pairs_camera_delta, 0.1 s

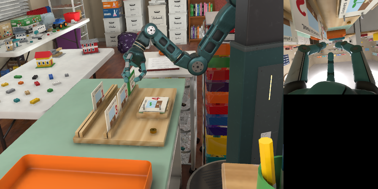R -47 -71 1225, -15 80 -58, 66 -36 -66, 30, tips 0 -23 152, 20 12 152, -20 12 152. Base. Camera 1340, -8 -92 -39

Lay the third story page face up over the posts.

position x=-12 y=+3 z=-12 rotation rx=+4.5 ry=-6.7 rz=+3.5 grip=+1 thumb thumb_x=+0 thumb_y=+0 thumb_z=-1 index index_x=+0 index_y=+0 index_z=+0 middle middle_x=+0 middle_y=+0 middle_z=+0 | base forward=+0 left=+0 turn_left=+0.0
